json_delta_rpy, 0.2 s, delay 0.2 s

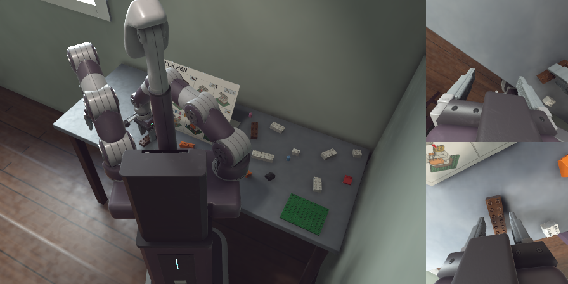R 399 170 34, 0 -1 -100, -65 -76 0, 54. L 392 360 99, 0 0 -100, 0 -100 0, 94. Base. Camera -713 -119 1252, 66 -1 -75, -1 -100 0

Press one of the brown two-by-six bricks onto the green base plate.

{"right": {"position": {"x": -0.3, "y": 0.7, "z": -2.6}}}
